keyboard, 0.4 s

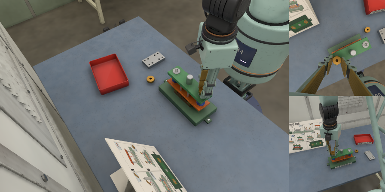R 181 627 480, 1 100 0, -2 0 100, 37. Base. Camera 790, -5 81 59, 100 6 0

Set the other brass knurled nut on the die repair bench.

> r4 s1 q13 x13
